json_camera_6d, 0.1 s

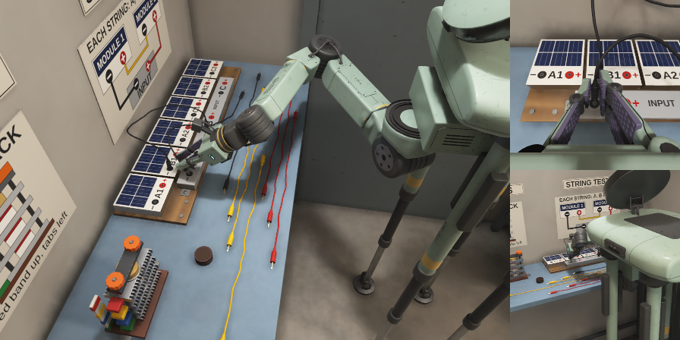R -187 -21 1008, -76 33 56, 17 -72 67, 12. Camera 806, -1 -68 -74
{"arm": {"position": [-0.187, -0.021, 1.008], "rotation": [-0.625, -0.603, -0.495, 0.171, -0.725, 0.667], "gripper": 0.012}}

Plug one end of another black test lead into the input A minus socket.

{"arm": {"position": [-0.181, -0.022, 1.006], "rotation": [-0.670, -0.582, -0.462, 0.172, -0.726, 0.666], "gripper": 0.008}}
